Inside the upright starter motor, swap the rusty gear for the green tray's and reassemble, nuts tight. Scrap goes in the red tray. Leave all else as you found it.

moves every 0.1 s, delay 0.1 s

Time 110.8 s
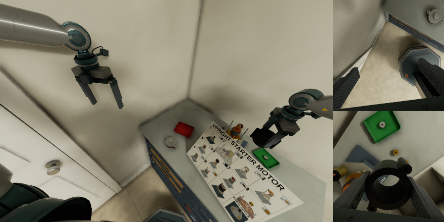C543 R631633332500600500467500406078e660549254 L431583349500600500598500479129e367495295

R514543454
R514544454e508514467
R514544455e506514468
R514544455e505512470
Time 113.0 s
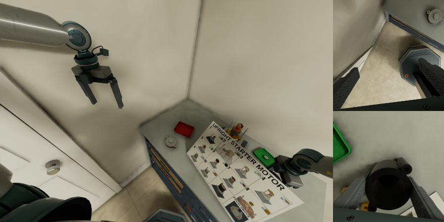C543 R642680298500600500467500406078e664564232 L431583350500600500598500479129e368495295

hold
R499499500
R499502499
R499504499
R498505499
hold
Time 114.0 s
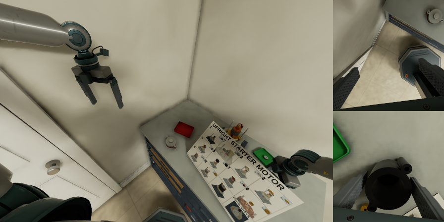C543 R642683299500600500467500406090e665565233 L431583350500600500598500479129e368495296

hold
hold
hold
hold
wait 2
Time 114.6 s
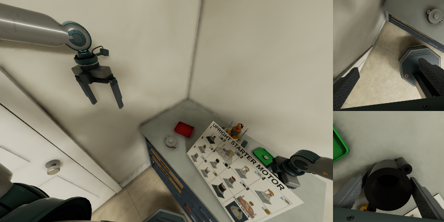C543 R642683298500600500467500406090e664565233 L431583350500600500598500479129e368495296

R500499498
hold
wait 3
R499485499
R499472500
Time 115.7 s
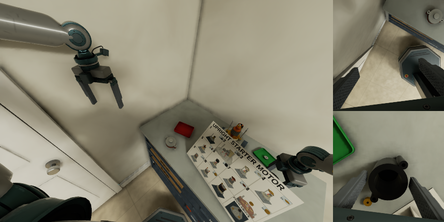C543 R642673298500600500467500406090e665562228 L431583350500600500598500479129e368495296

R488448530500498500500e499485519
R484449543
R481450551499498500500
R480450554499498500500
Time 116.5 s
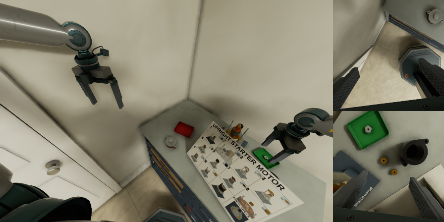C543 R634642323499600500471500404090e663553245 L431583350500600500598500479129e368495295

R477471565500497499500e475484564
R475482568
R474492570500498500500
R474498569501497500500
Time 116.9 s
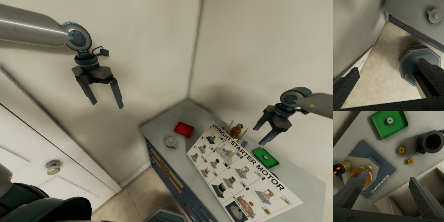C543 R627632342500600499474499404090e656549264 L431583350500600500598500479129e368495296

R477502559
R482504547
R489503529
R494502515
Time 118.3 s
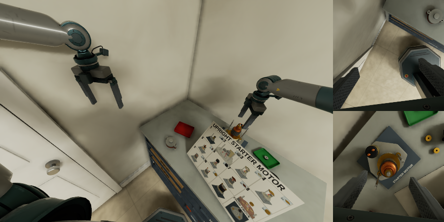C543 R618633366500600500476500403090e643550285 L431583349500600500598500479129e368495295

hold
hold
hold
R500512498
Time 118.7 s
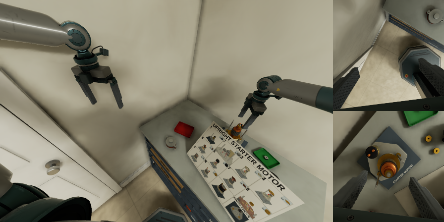C543 R619633366500600500476500403090e643550285 L431583349500600500598500479129e368495295

R500526498
R500542498
R500552499
R499557499
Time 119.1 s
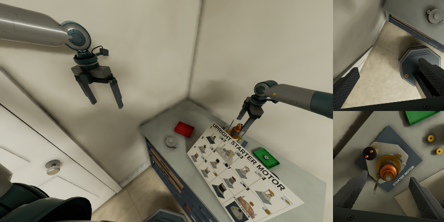C543 R619641366500600500476500403090e643553286 L431583349500600500598500479129e368495295

R499558499e490528510
R499553499
R500546498
R500537498
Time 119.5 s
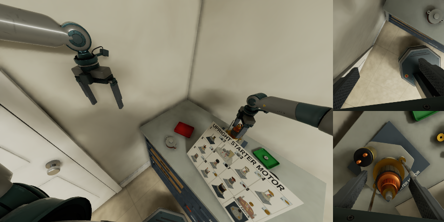C543 R619659366500600500476500403090e641562288 L431584349500600500598500479129e368495295

R500529498
R500518499
hold
hold
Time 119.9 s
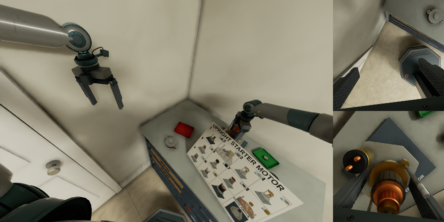C543 R618669366500600500476500403090e639568289 L431584349500600500598500479129e368495295

hold
R500499499500500500460
R500499499500500500460
R500499499500500500460
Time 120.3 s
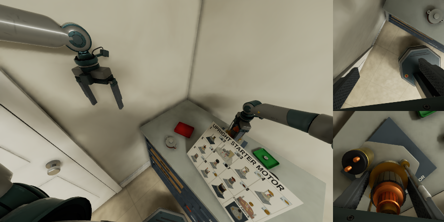C543 R619669366500600500476500403077e639569289 L431584349500600500598500479129e368495295

R500499499500500500490
R500499499500500500490
R500499499500500500490
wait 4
R500492499
R500484499
R500470499
R500459498
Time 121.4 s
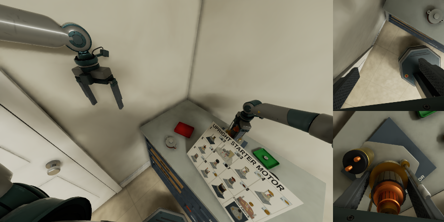C543 R618668366500600500476500403077e639568289 L431584349500600500598500479129e368495295

R499448499
R499440499
R499438499
R499438499
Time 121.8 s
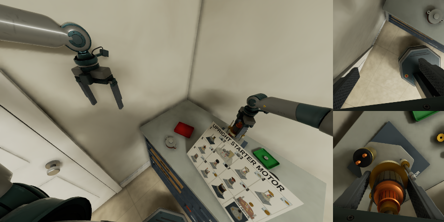C543 R618656365500600500476500403077e641561287 L431584349500600500598500479129e367495295

R499441499
R498444501e499475501
R489451509e491477510
R479461518e481482522
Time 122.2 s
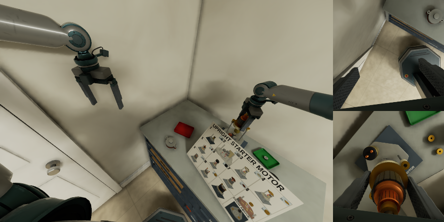C543 R618638366500600500476500403077e643553285 L431584349500600500598500479129e367495295

R466475531e468489536
R457487539
R452496545
R450501546
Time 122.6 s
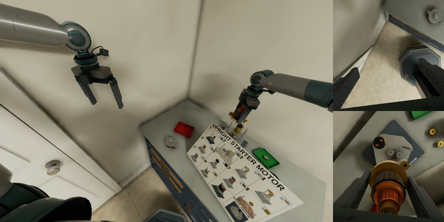C543 R610629374500600500476499403077e636548293 L431583349500600500598500479129e367495295

R452511543
R457522539
R466538530
R475550523
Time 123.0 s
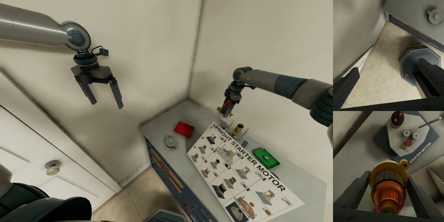C543 R596632388500600499476499403077e620551306 L431583349500600500598500479129e368495294

R482559516
R487563512
R489564509
R490564508
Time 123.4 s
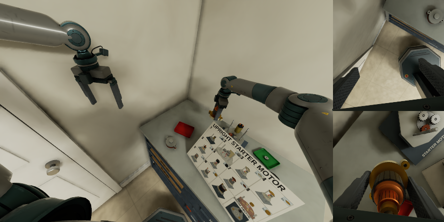C543 R589649395500600499476499403077e609563313 L431583349500600500598500479129e368495294

R492565506
R495564503
R498558500
R501547498
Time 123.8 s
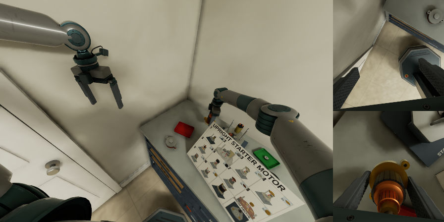C543 R585670398499600499476499403077e596577317 L431583349500600500598500479129e368495294

R502530497
R502514496
hold
hold
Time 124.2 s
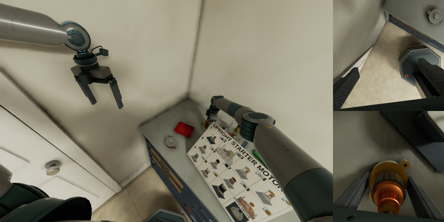C543 R585684398500600500476500403077e587586317 L431583349500600500598500479129e368495294

hold
hold
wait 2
R500494496
R500494495
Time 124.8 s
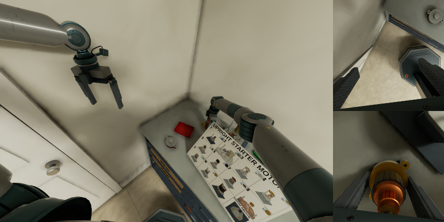C543 R586684398500600500476500403077e586586317 L431583349500600500598500479129e368495294

hold
R501494495
hold
hold
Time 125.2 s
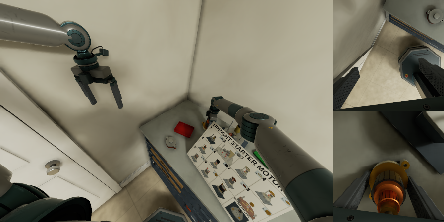C543 R585684398500600500476500403077e588586317 L431583349500600500598500479129e368495294

hold
R500495497
R500496497
R500499497
R500502497
R500504497
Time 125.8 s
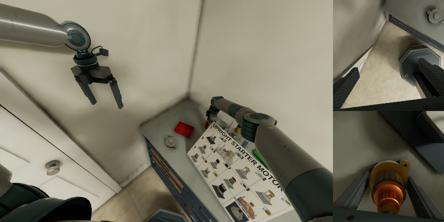C543 R586684397500600500476500403077e588586317 L431583349500600500598500479129e368495294

R500504497
hold
R500502496500500500513
hold
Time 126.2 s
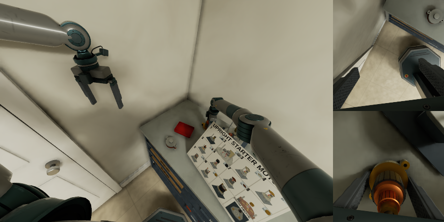C543 R586686398500600500476500403077e584588317 L431583349500600500598500479129e368495294

hold
hold
hold
hold
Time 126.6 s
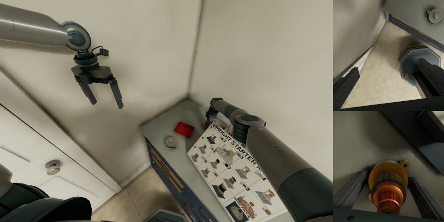C543 R586687398500600500476500403090e581589318 L431583349500600500598500479129e368495295

hold
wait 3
R501498495
hold
R501497495
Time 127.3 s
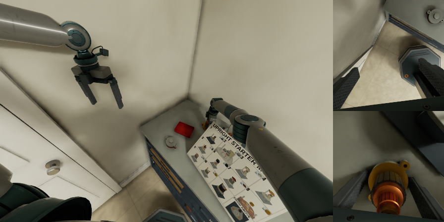C543 R586687398500600500476500403090e581589318 L431583349500600500598500479129e368495295

hold
hold
hold
hold
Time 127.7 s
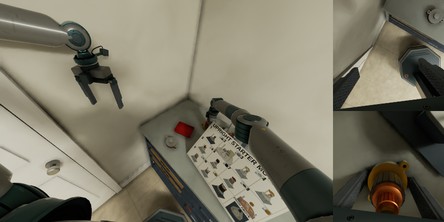C543 R586687398500600500476500403090e583589318 L431583349500600500598500479129e368495295

R500485497
R500472496
R501457496
R501449496
R500445496
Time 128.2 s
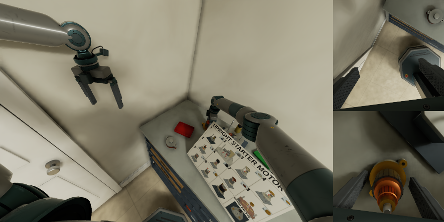C543 R586681398500600500476500403090e591584317 L431583349500600500598500479129e368495294

R500444497500499500481
R502443495
R505441492500500500460e523462497
R510437487500500501460
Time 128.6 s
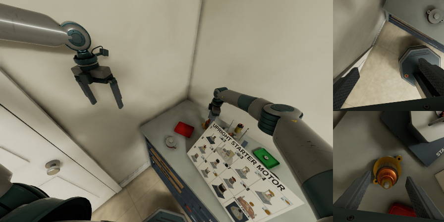C543 R586664397500600500477500403071e601573316 L431583349500600500598500479129e368495295

R516433482
R522432476
R526435470
R534449461499500500500
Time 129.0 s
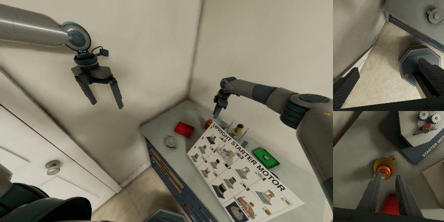C543 R590645393500600501477501403031e613559312 L431584349500600500598500479129e368495295

R541465453
R548482446
R550494445
R545501450
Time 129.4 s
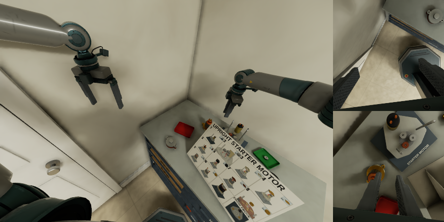C543 R601632381500600501477501403031e629550300 L431584349500600500598500479129e368495295

R536504459
R522504473e518500480
hold
hold
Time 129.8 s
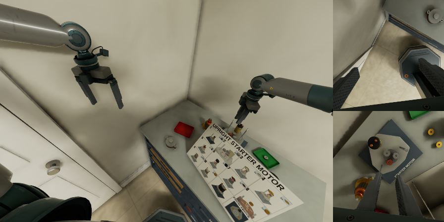C543 R613633368500600500477500403031e641550288 L431584349500600500598500479129e367495295

hold
hold
hold
hold
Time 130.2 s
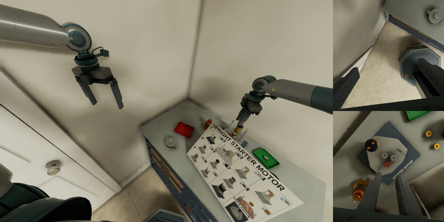C543 R614633366500600500477500403031e642550287 L431584349500600500598500479129e368495295

hold
R500499500
R500500501
R500500501
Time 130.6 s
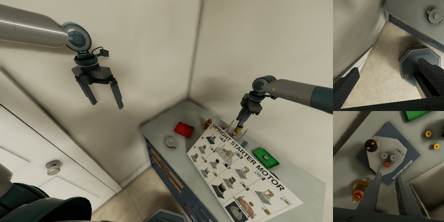C543 R614633366500600500477500403031e642550287 L431584349500600500598500479129e368495295

hold
hold
hold
R501508500500505500500
R501518501500509500500
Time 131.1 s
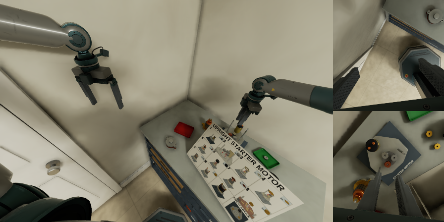C543 R614633367500600500477500403031e641550287 L431584349500600500598500479129e368495295

R501532501
R500541500
R500547500
R500549499
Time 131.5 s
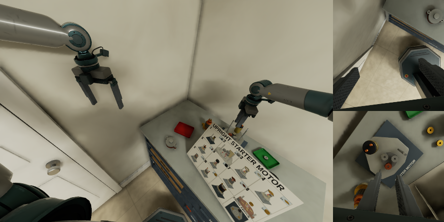C543 R614641368500600499470499405031e641554289 L431584349500600500598500479129e368495295

R500549499
R500547498
R500540498
R499533498
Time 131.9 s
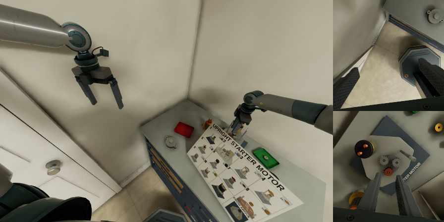C543 R614657368500600499469499405031e639562290 L431584349500600500598500479129e368495295

R500526499e493513506
R500521499
R500514499
hold
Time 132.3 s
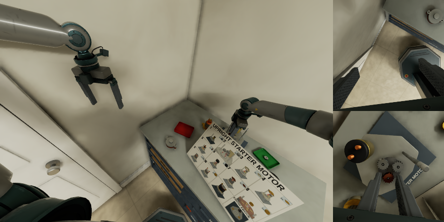C543 R614666367500600499469499405031e637567291 L431584349500600500598500479129e368495295

hold
hold
R500500499500501500469
hold
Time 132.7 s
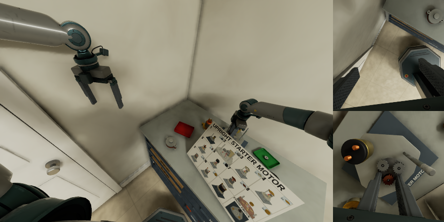C543 R614668367500600500469500405031e637567292 L431583349500600500598500479129e368495295

hold
hold
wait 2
R500487499
R500475499
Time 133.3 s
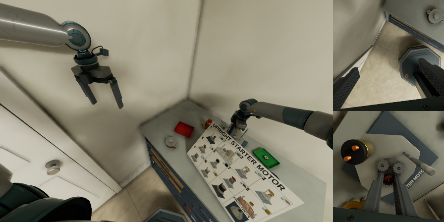C543 R614668368500600499468499405022e637568292 L431583349500600500598500479129e368495295

R500460499
R500453498
R500448498
R500447498
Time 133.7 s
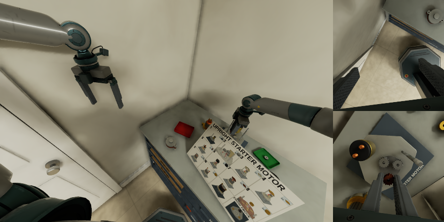C543 R614659368500600500468500405022e638563290 L431583349500600500598500479129e368495295

R500447498
R499447499
R498448500
R494450501e497473502
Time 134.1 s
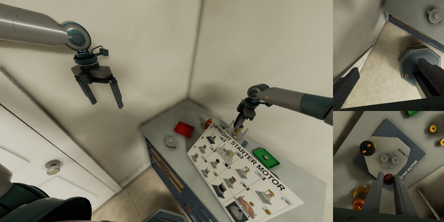C543 R614643368500600500468500405022e641555289 L431583349500600500598500479129e368495295

R478463506
R459476512
R443491517
R435500521
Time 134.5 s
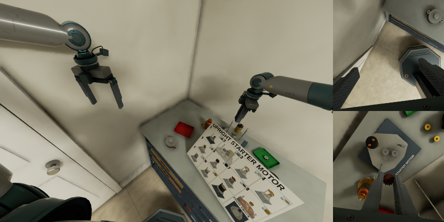C543 R609630369500600500468500405022e639548291 L431583349500600500598500479129e368495295

R433509521
R433516520
R435523519
R437529519
